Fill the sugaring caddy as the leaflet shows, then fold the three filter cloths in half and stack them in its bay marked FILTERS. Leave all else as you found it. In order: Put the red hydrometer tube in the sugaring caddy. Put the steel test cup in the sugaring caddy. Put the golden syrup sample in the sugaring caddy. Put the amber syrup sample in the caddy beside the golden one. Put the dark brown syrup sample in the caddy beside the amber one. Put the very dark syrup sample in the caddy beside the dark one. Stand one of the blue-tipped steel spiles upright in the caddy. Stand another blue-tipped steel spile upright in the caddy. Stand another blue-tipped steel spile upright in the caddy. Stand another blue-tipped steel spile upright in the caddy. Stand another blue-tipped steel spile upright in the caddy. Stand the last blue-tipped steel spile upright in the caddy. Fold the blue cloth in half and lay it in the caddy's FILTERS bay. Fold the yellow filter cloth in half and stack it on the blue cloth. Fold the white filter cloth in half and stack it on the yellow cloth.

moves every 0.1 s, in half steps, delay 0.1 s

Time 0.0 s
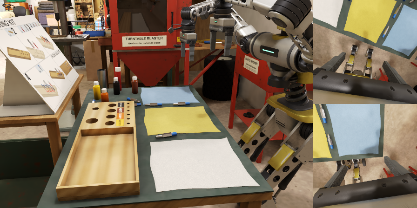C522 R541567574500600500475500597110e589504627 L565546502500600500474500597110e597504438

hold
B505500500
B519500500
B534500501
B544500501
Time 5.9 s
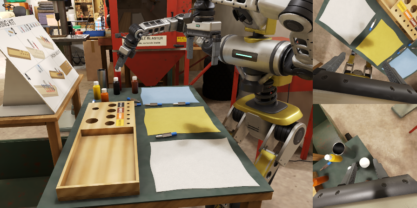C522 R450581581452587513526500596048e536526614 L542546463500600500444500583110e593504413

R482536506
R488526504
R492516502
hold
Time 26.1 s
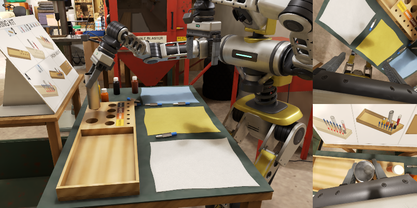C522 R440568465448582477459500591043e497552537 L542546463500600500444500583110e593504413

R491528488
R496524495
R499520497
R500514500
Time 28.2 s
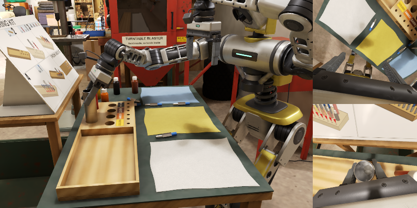C522 R438582462448582476458500591043e498559536 L542546463500600500444500583110e593504413

R502510501
R501508503
R500508500
R500510500
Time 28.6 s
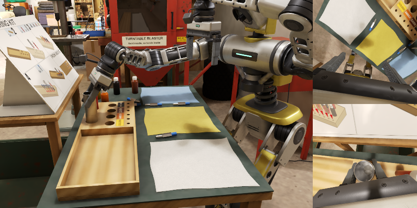C522 R438585462448582476458500591043e498561537 L542546463500600500444500583110e593504413

R500510500
R500508500
R500506500
R500506500
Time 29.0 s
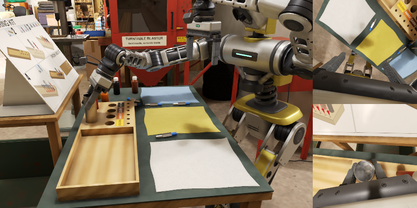C522 R438586462448582476458500591043e498561537 L542546463500600500444500583110e593504413

hold
R500500500
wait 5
R500500500500500500522
hold
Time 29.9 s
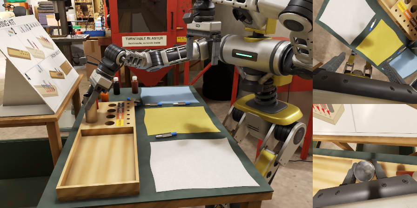C522 R438586462448582476458500591043e498561537 L542546463500600500444500583110e593504413

hold
hold
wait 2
R502498501
R505494503
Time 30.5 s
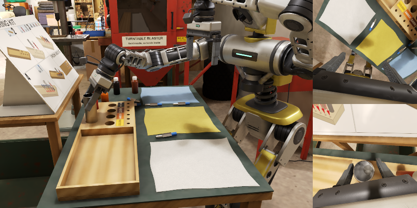C522 R438586462448582476458500591065e498561537 L542546463500600500444500583110e593504413

R508486505
R513478506
R519470507
R524464510
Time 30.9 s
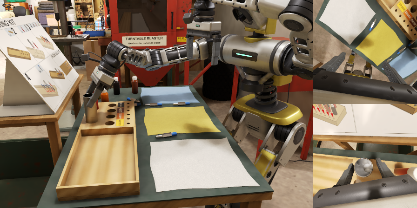C522 R441583463448582476458500591065e498561538 L542546463500600500444500583110e593504413

R523462519
R523462528501502498497
R522468540499504497500
R520474550500506500500
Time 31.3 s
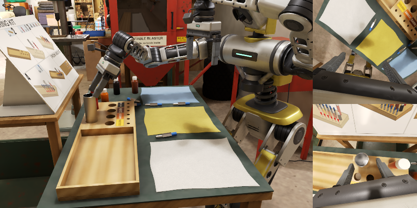C522 R446575468448582476459500591062e497558542 L542546463500600500444500583110e593504413

R515482563500508500500
R510486575501510498497
R508490585501512498500
R508492590501512498500e508510566
